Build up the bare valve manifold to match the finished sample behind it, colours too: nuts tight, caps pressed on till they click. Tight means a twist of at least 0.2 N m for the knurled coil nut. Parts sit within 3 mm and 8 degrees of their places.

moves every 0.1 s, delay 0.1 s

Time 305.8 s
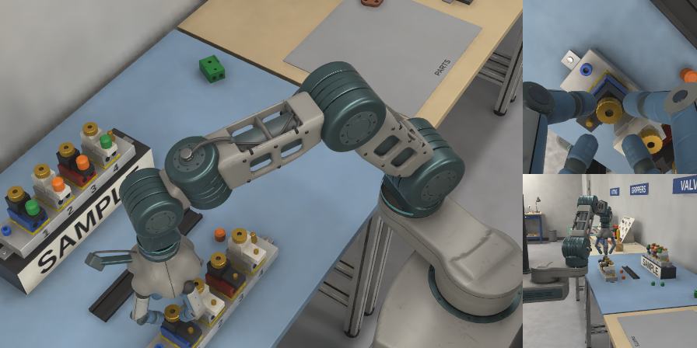C550 R466758394500600500563500578041t500470658i530500658m500530658r470500658e529680425

hold
hold
Ri501500500r499500500
Rt500491503i513500503m500509503r486500503
Rt500471506i543500505m500530506r460500505
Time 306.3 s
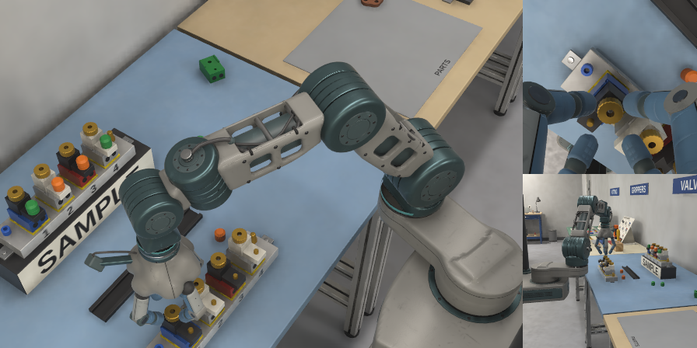C550 R466758394500600500563500578041t500470658i530500658m500530658r470500658e529680425

Rt500450503i571500494m500550503r431500496
Rt500450497i577500480m500553497r429500485
Rt500464494i557500476m500539494r449500482
Rt500483495i526500486
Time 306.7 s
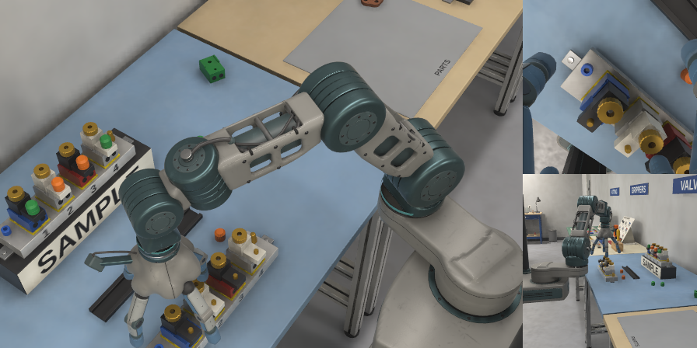C550 R466758394500600500563500578144t500417661i603500653m500580662r401500655e529680425

Ri513500490r486500490
Rr488500490
R500500502t500506500m500495500
R501501514t500512500m500488500
